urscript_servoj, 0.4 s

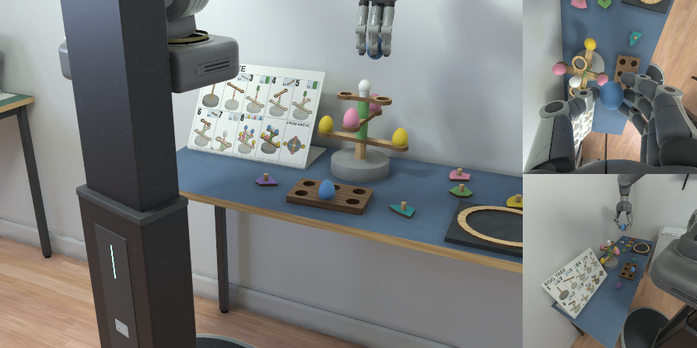R joints 69 42 64 106 156 -72 10, 543 -190 396, 0 0 -100, -92 -38 0, 39, tips 0 -29 175, 30 26 177, 0 33 179, -30 27 177. Torso joints 935. Base. Camera -738 -926 668, 69 61 -39, 66 -75 -1
servoj([1.2128, 0.7298, 1.1256, 1.8541, 2.7300, -1.2549, 0.1754])
rq_move(190)
set_thumb([0.000, -0.029, 0.175])
set_index([0.030, 0.026, 0.177])
set_middle([0.000, 0.033, 0.179])
set_ring([-0.030, 0.027, 0.177])
set_torso([0.935])
set_base([0.000, 0.000, 0.0000])

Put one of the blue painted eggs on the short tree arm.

servoj([1.0777, 0.8561, 1.2163, 1.5881, 2.7691, -1.5419, 0.3293])
rq_move(215)
set_thumb([0.000, -0.024, 0.174])
set_index([0.030, 0.026, 0.178])
set_middle([0.000, 0.024, 0.177])
